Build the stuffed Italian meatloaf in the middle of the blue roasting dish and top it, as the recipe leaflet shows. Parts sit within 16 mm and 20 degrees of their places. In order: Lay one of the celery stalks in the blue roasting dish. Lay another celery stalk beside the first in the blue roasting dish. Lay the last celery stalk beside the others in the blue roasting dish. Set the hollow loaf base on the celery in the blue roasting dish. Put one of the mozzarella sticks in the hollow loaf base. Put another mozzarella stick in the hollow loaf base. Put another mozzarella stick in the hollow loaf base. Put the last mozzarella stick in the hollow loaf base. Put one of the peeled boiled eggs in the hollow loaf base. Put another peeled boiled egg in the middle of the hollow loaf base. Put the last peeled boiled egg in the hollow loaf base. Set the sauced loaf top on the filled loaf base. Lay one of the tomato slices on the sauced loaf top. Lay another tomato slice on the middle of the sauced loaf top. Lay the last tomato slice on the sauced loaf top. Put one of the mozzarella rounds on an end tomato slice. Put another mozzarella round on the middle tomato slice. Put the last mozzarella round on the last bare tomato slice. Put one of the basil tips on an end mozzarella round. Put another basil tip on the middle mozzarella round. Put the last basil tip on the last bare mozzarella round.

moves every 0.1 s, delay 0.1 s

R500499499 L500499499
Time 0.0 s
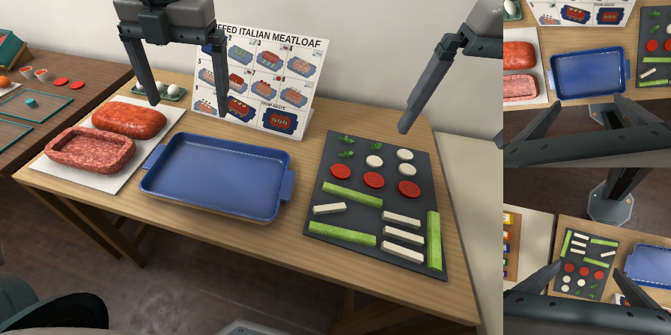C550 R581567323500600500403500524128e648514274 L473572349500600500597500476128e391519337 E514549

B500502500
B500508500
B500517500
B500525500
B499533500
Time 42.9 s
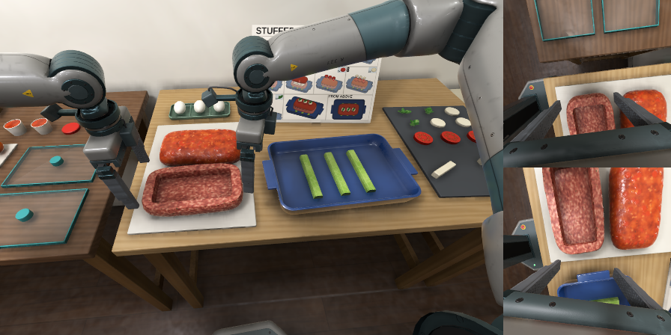C550 R503619350500600501513499599128e586534349 L435621341500600500489500599128e364535298 E491549

R480513494500482500500 L499506499
R490510497500489501500 L500505499
R496504498
L501501499
L501500499
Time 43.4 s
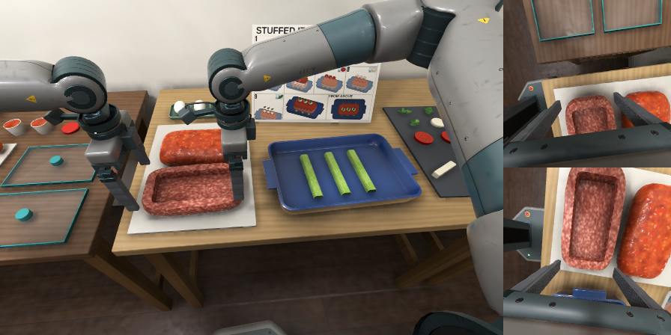C550 R494623348500600500490500600128e577536351 L435623341500600500490500599128e364536298 E491549

hold
R501500499500500500500
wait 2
R501499499
R502499499 L502499499
R503499499
hold
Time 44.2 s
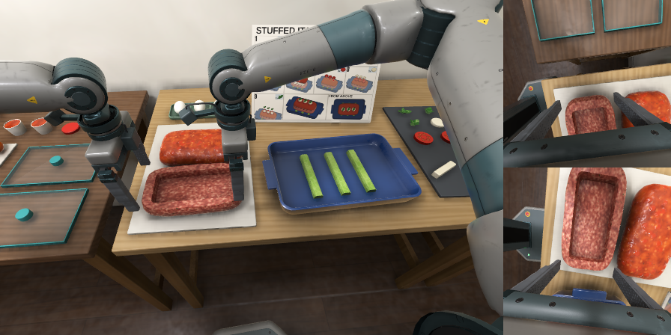C550 R494623348500600500490500599128e577537352 L435623341500600500490500599128e364537298 E491549

L502499499
hold
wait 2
R504500498 L504499500
R506502497500499500500 L506500500
R506511497 L506509500
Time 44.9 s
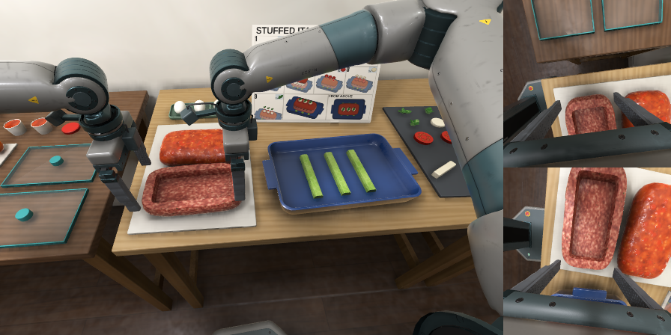C550 R495623348500600500490500599128e578537351 L435623341500600500490500599128e364537298 E491549

R504520498 L504519500
R502528499 L502527499e502514506
R500530499 L501530499e502516506
R500525499 L501525499e503512506
R500518499 L502518499501499500500
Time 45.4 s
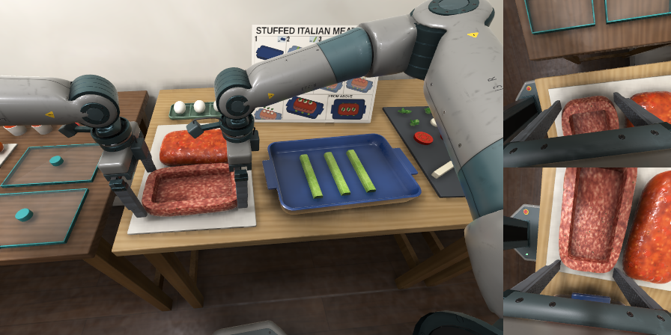C550 R496632347500600500489500599128e578542352 L436632341500600500490500599128e365540300 E491549

R500510499
hold
hold
R501499499500500500497 L501500500500500500497
hold
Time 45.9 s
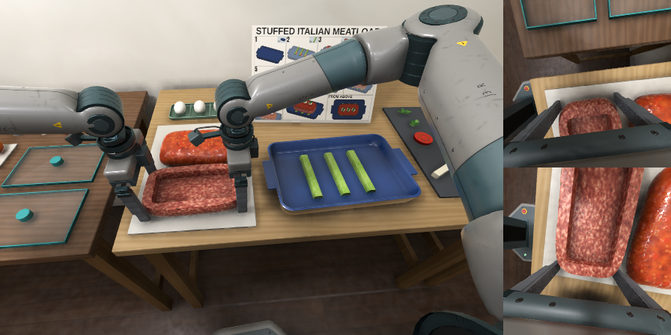C550 R496636347500600500489500599128e577545353 L437636341500600500489500599127e366543301 E491549

R501499499500500500497 L501499499500500500497
hold
R501499499500500500497 L501499499500500500497
hold
R501499500500500500497 L501499500500500500497
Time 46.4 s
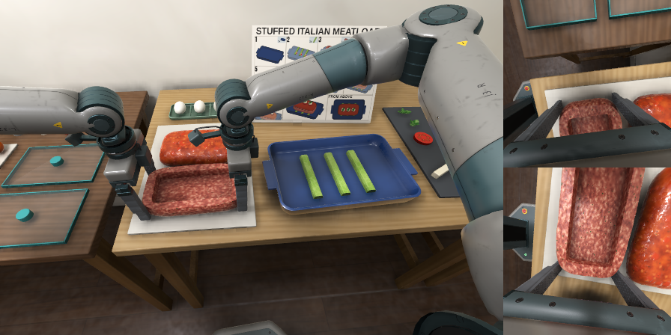C550 R496636347500600500489500599119e577545353 L436636341500600500489500599121e366543301 E491549

hold
R500499500500500500497 L501499500500500500497
hold
R500499499500500501497 L501499499500500500497
hold
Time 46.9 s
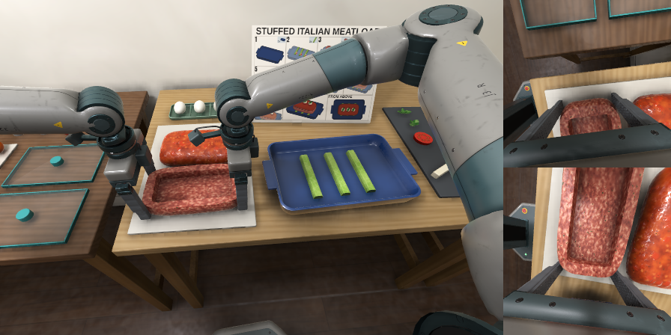C550 R496636348501600500489500599114e577545353 L436636341500600500489500599117e366543301 E491549

R500499499500500501497 L501499499501500500497
hold
R500499499500500500497 L501499499500500500497
hold
R499499499500500500497 L501499499500500500497
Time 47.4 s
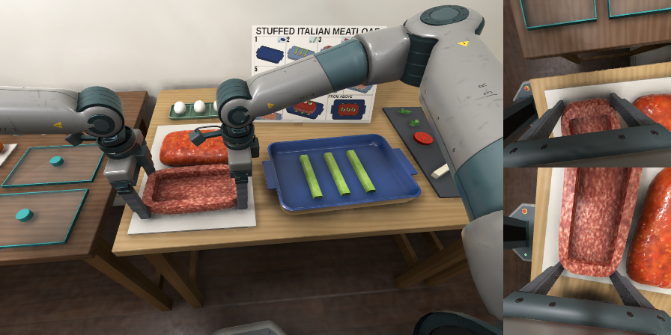C550 R496636348500600500489500599109e578545353 L436636341500600500489500599113e366543301 E491549

hold
R499499499500500500497 L501499500500500500497
hold
R499499499500500500497 L502498500501500500497
hold
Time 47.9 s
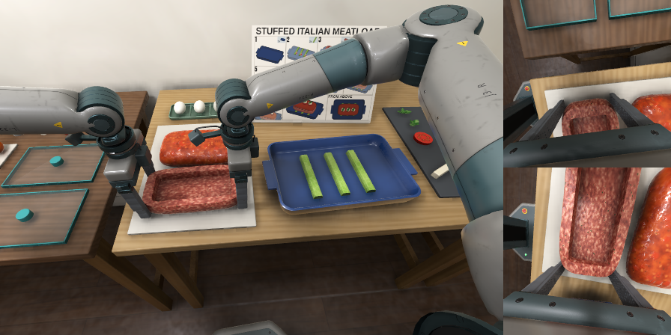C550 R496636348500600500489500599105e577545353 L436636341500600500489500599109e366543301 E491549

R499499499500500501497 L502498499501500500497
hold
R500499498500500501497 L502499499500501500497
R500499498500500500497
R500499498500500500497 L501499500500500500497
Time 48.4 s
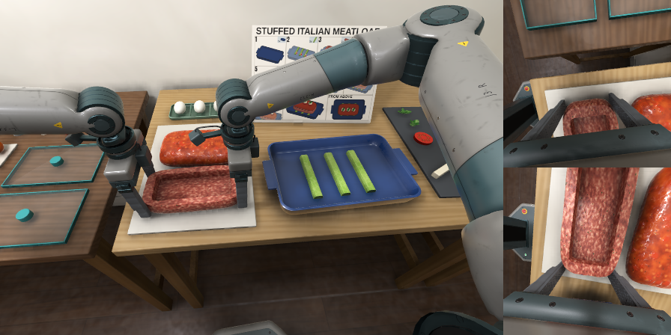C550 R496636348500600500489500599101e578545352 L436636341500600500489500599105e366543301 E491549

hold
R499499499500500500497 L501499499500500500497
hold
R499499499500500500497 L502498499501500500497
hold
R499499498500500501497 L502498500501500500497
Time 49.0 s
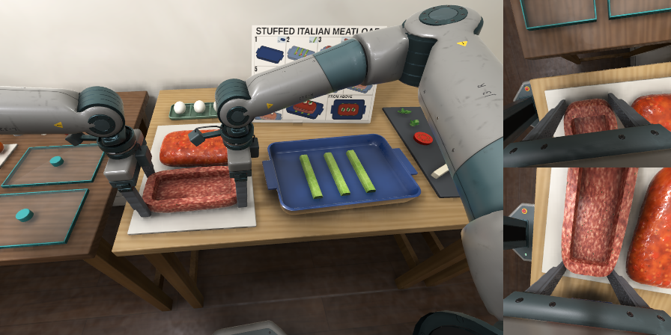C550 R496636348501600500489500599098e577545353 L436636341500600500489500599101e366543301 E491549

hold
R499499498500500501497 L502498500500500499497
hold
R499499499500500500497 L502498499500500500497
hold
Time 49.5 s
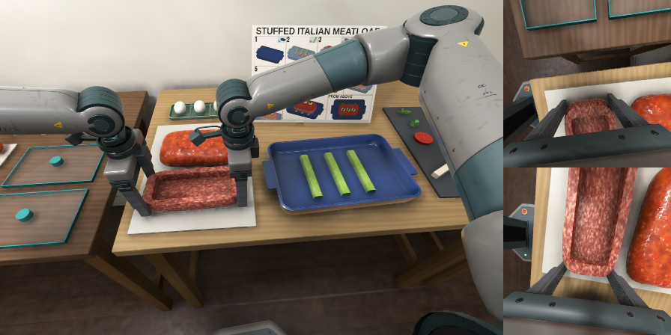C550 R496636347500600500490500599095e578545352 L436636341500600500489500599099e366543301 E491549

R499499499500500500497 L502498499500500500497
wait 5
R498498498 L504498500
R497498498
hold
hold
hold
R497498499500499501497
L504498499501501499497
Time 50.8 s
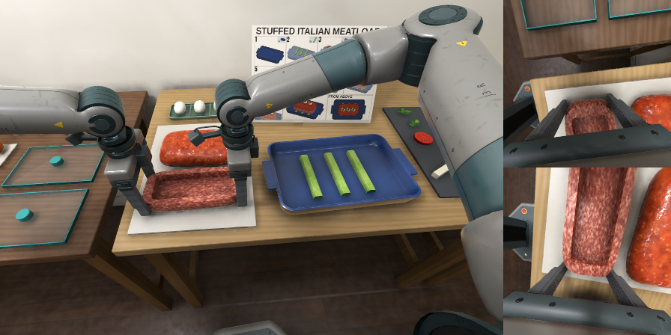C550 R496636348501600500490500599093e577545353 L436636341499600500489500599097e366543301 E491549

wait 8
R498498498500500501497
hold
hold
hold
hold
hold
R498496498 L503497500500500500497
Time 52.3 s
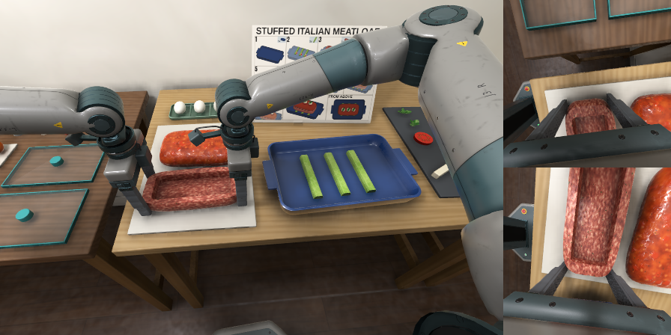C550 R496636348500600500490500599091e577545352 L436636341500600500489500599095e366543301 E491549

R498495498 L503495500
R498493498 L503493500
R498491498 L504490499
R498489498 L504489499
R498490498 L504489499
R497491499 L503491500
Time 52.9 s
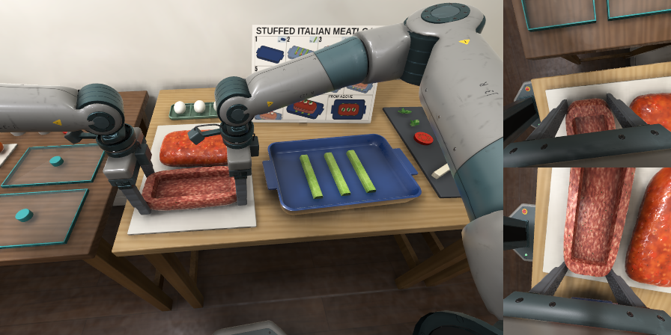C550 R496635347501600500490500599091e578544352 L437634341499600500489500599094e366542301 E491549

R497493499500499501497 L503493500
hold
hold
hold
hold
L504497499501500499497
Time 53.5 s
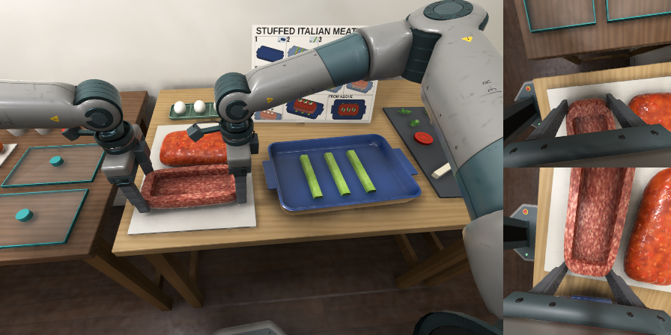C550 R496633347501600500490500599090e578543352 L436633341499600500489500599094e366541301 E491549

R498497498
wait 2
R498496498 L504496499
R498495498 L504494499
R498492498 L503492499
R498489498 L503489500
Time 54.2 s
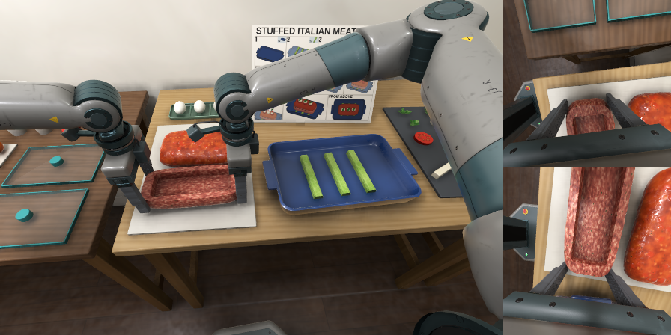C550 R496633347500600500489500599089e578543352 L437633341499600500489500599093e366541301 E491549

R498486498500500501497 L503486500
R498483499 L503483500
R498482499 L503482500
R498481499 L503481500
R498483498 L503483499
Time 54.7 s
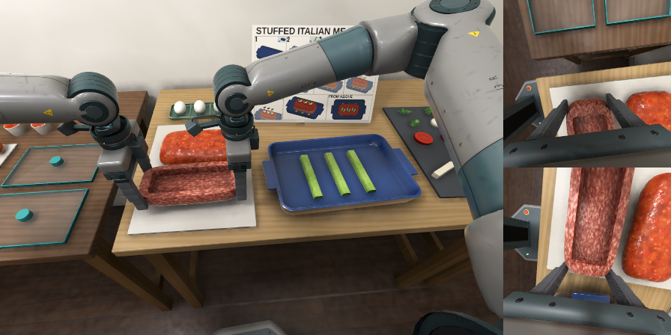C550 R496629347501600500490500599089e578541352 L436629341500600500489500599093e366539300 E491549

R498485498 L503485499
R498488498 L503488499
L503491500
R498493499
L504495500
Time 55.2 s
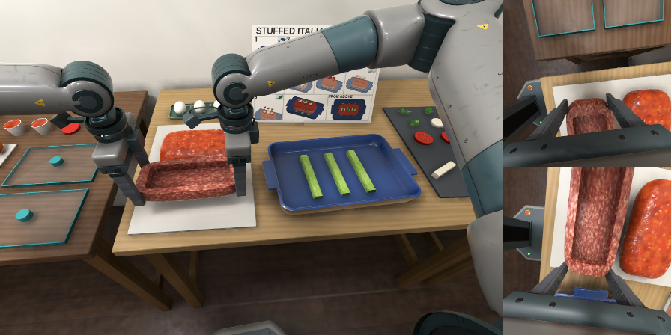C550 R496624347501600500490500599088e579538351 L436624341500600500489500599093e365537299 E491549

hold
hold
hold
B500498500
R498497498 B500491500
B500481501
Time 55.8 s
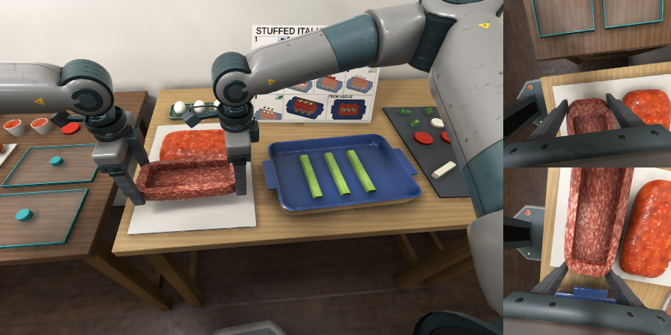C550 R496624347501600500490500599088e579538351 L437624341500600500489500599093e366537299 E491549

B500471501
L507495500500501500497 B501461501
B501453501
B501445502
B501440502
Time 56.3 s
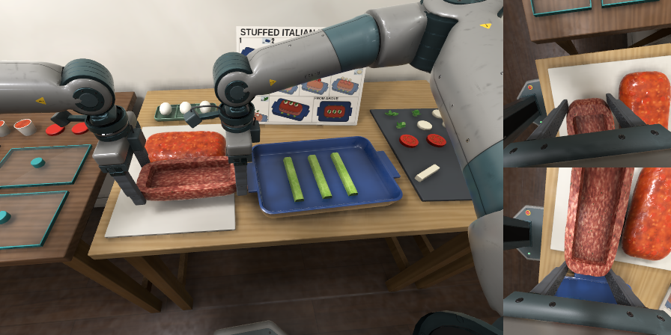C550 R497624347501600500490500599088e580538351 L437624341500600500489500599092e366537300 E491549

B501435502
B501431502
B501429502
B501429502
B500430502
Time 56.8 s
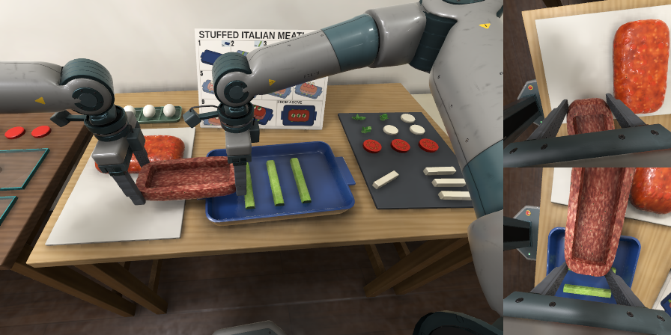C550 R496624347500600500490500599088e579538351 L437624341500600500489500599092e366537300 E491549

L502497499 B500432502
B501436502
B501442502
B501449502
B500457501
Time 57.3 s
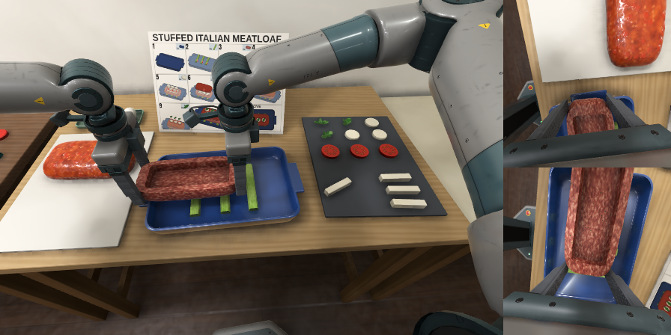C550 R496624347500600500490500599088e578538351 L436624341499600500489500599092e365537299 E491549

B500465501
R496496498 B500475501
B501485501
hold
hold
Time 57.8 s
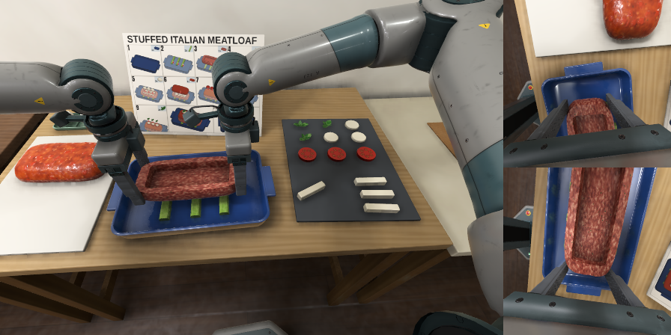C550 R496624347500600500490500599088e577538351 L436624341499600500489500599092e364537299 E491549

hold
hold
hold
hold
hold
